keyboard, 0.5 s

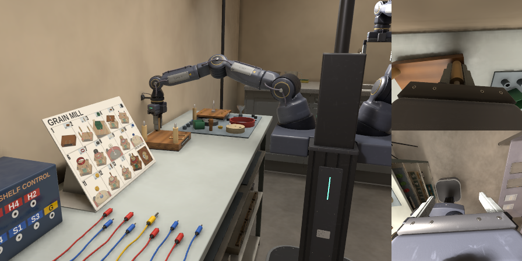R 880 76 1600, 0 100 0, 94 0 -35, 110. L -192 417 1593, 0 100 0, 44 0 90, 23. Base. Camera 474, 0 27 96, 100 0 0

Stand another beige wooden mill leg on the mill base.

R> a1 L> r5 z13
